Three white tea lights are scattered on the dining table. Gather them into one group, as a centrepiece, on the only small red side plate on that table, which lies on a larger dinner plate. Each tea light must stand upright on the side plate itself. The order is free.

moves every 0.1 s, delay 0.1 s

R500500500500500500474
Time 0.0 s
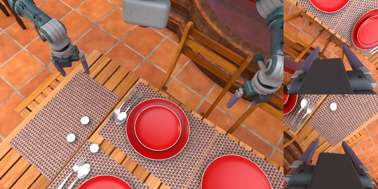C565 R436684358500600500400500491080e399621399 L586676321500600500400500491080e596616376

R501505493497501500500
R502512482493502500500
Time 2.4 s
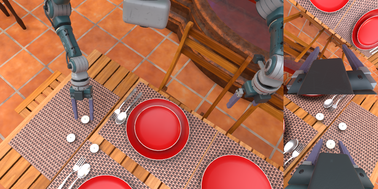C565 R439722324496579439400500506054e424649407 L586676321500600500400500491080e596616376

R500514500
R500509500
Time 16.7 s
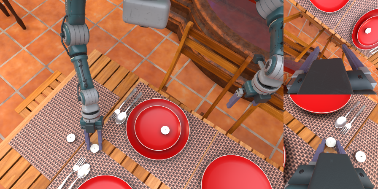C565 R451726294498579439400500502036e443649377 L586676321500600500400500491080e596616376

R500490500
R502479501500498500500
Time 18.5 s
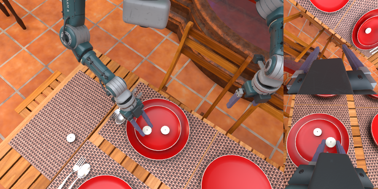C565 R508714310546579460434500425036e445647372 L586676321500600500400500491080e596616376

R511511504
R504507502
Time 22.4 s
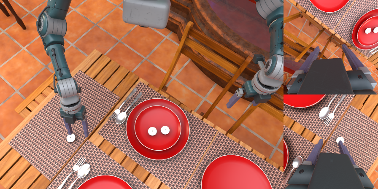C565 R433714305494592462402501519054e423642380 L586676321500600500400500491080e596616376

R482505499501506501500
R491504499501503501500
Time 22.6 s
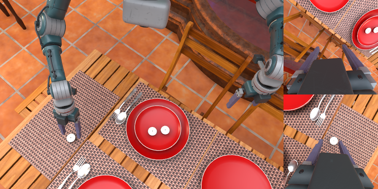C565 R427715305491593463403501525054e423642379 L586676321500600500400500491080e596616376

hold
R500501500500501500500
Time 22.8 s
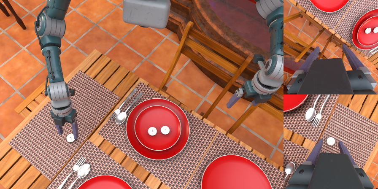C565 R426715305490593464404500527054e424642379 L586676321500600500400500491080e596616376

hold
hold
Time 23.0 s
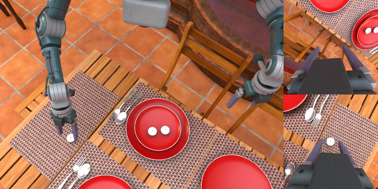C565 R426716305490593464404500527054e424642379 L586676321500600500400500491080e596616376

hold
R500508500
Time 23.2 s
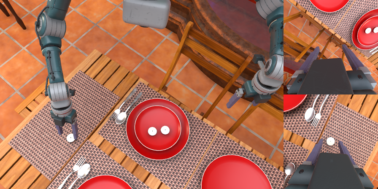C565 R426716305490593464404500527054e424642379 L586676321500600500400500491080e596616376

R500517500
R500522500
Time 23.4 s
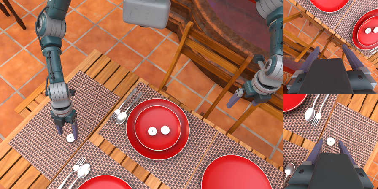C565 R426719305490593464404500527054e425643378 L586676321500600500400500491080e596616376

R500521500500500500484
R500518500
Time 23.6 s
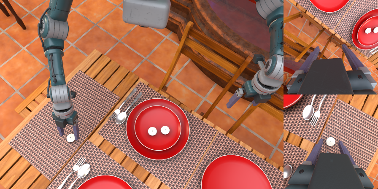C565 R426722305490593464404500527054e428643377 L586676321500600500400500491080e596616376

R501514500
R500508500
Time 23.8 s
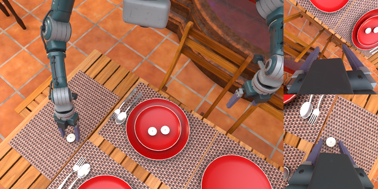C565 R426725305490593464404500527054e430644376 L586676321500600500400500491080e596616376

hold
hold
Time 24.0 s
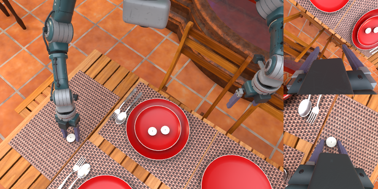C565 R426727305490593464404500527038e430644375 L586676321500600500400500491080e596616376

R500500500500500500489
hold
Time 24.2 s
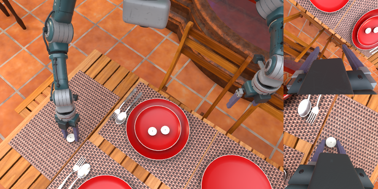C565 R426726305490593464404500527035e430644375 L586676321500600500400500491080e596616376

hold
R500501500
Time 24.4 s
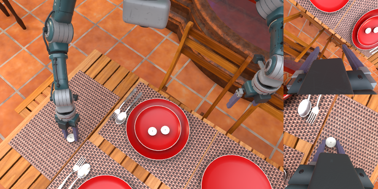C565 R426727305490593464404500527034e430644375 L586676321500600500400500491080e596616376

hold
R500501500500500500490
hold
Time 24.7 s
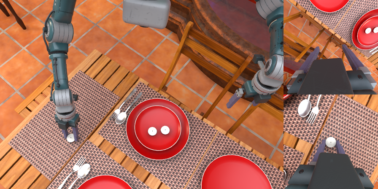C565 R426727305490593464404500527034e430644375 L586676321500600500400500491080e596616376

hold
R501489500
R504477501500499500500
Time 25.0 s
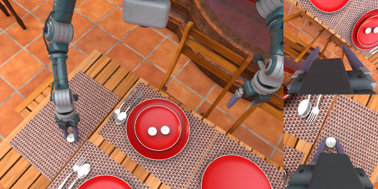C565 R426726305490593464404500527034e430644376 L586676321500600500400500491080e596616376

R514468503500496500500
R527469506501493500500
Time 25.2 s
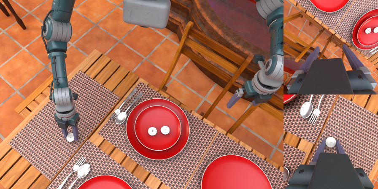C565 R427721305490593464404500526034e426643378 L586676321500600500400500491080e596616376

R543477509501491500500
R553488510500490500500
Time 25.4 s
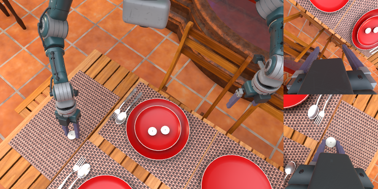C565 R433715306492593463402500521034e425644380 L586676321500600500400500491080e596616376

R560496512500488500500
R561498512500487499500e516508499
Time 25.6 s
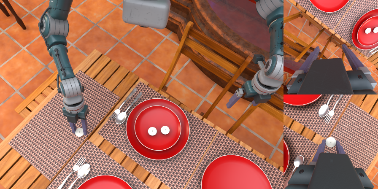C565 R444713308494593463401500515034e428646381 L586676321500600500400500491080e596616376

R561499512500487499500e518507497
R560499512500487499500
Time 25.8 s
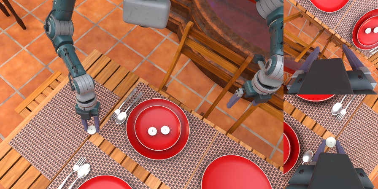C565 R456713311498593463400500506034e431647380 L586676321500600500400500491080e596616376

R561499512500487500500
R562499512500486500500
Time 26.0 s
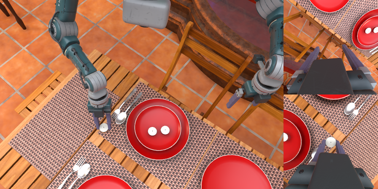C565 R468713313501593462400500497034e436649380 L586676321500600500400500491080e596616376

R560500512500486500500
R559500512500487499500
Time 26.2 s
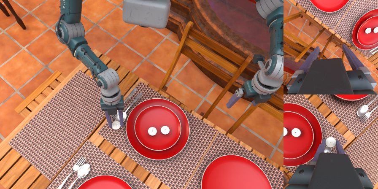C565 R480713315504593463401500488034e442650379 L586676321500600500400500491080e596616376

R559499513500488499500
R558500513500489500500
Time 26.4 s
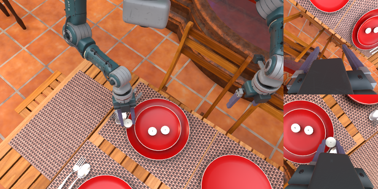C565 R491713317508593463402500479034e448650378 L586676321500600500400500491080e596616376

R553502511500490500500
R545505509500492500500
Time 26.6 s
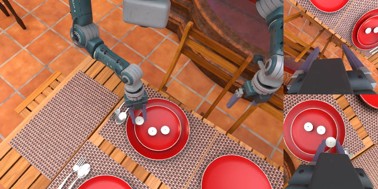C565 R503713320510593464404500472034e456650377 L586676321500600500400500491080e596616376

R533508507500495499500
R523511506
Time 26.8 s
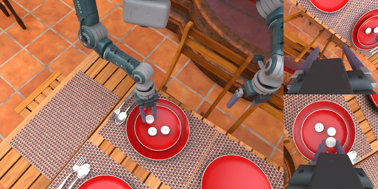C565 R511714321512593464406500467034e461649376 L586676321500600500400500491080e596616376

R512511503500499500500
R506508501
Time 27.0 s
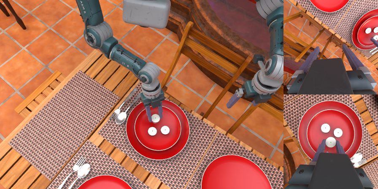C565 R515717322513593465406500466034e464649376 L586676321500600500400500491080e596616376

hold
hold
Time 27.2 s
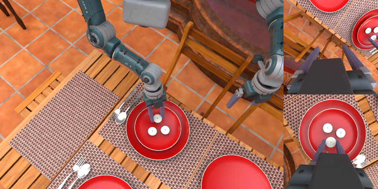C565 R516718322513593465406500466034e465649376 L586676321500600500400500491080e596616376

hold
R499507500
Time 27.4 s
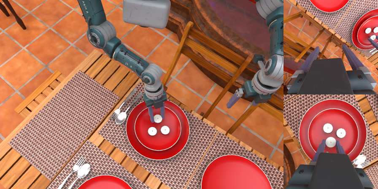C565 R516717322513593465406500466034e465649376 L586676321500600500400500491080e596616376

R500513500
R500515500
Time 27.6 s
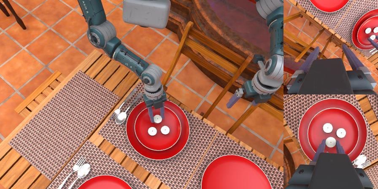C565 R516720322513593465406500466034e466649376 L586676321500600500400500491080e596616376

R500511500500500500514
R499507500
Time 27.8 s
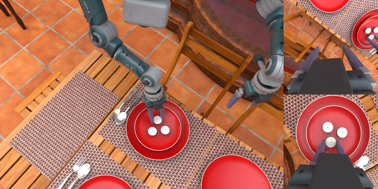C565 R516722322513593465406500466034e467648376 L586676321500600500400500491080e596616376

R500503500
hold
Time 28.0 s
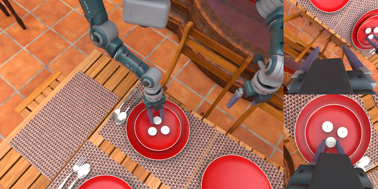C565 R515723322513593465406500466043e467648376 L586676321500600500400500491080e596616376

hold
hold
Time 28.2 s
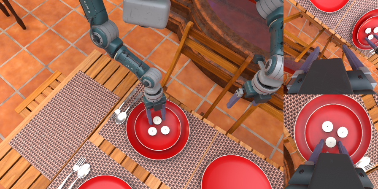C565 R516723322513593465406500466048e467648376 L586676321500600500400500491080e596616376

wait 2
R500487500
R499472501
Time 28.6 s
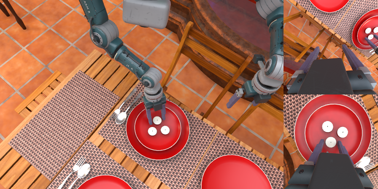C565 R516722322513593465406500466048e467648376 L586676321500600500400500491080e596616376

R493460508e476506502
R487457516500500500532e471507504
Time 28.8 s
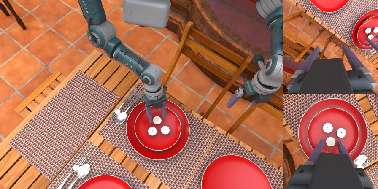C565 R515714323513593465406500466048e463650377 L586676321500600500400500491080e596616376

R481460523
R479465526
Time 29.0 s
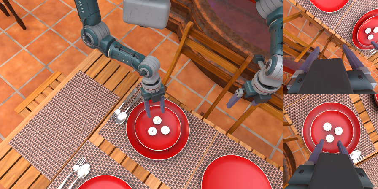C565 R511704329513592464406500466048e457651378 L586676321500600500400500491080e596616376

R480472525
R483479521
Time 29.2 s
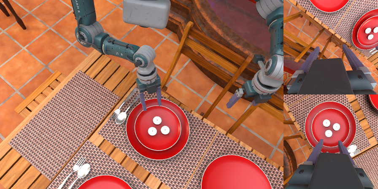C565 R508700333513592464406500466061e452652381 L586676321500600500400500491080e596616376

R490488512
R495496505
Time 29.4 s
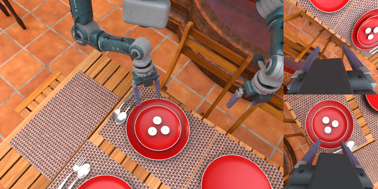C565 R505697336513593464406500466079e449653382 L586676321500600500400500491080e596616376

hold
hold
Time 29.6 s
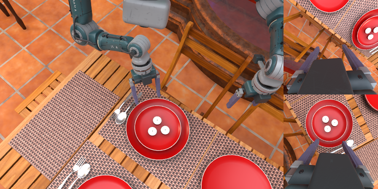C565 R505697336513593465406500466080e449653382 L586676321500600500400500491080e596616376

hold
hold
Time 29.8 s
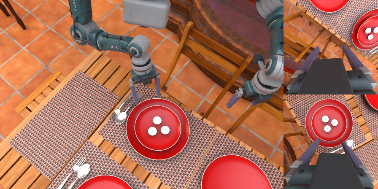C565 R505697336513593465406500466080e449653382 L586676321500600500400500491080e596616376

hold
hold
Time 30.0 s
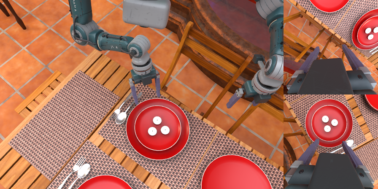C565 R505697336513593465406500466080e449653382 L586676321500600500400500491080e596616376

hold
hold
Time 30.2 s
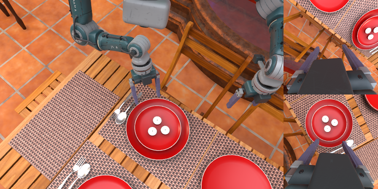C565 R505697336513593465406500466080e449653382 L586676321500600500400500491080e596616376

hold
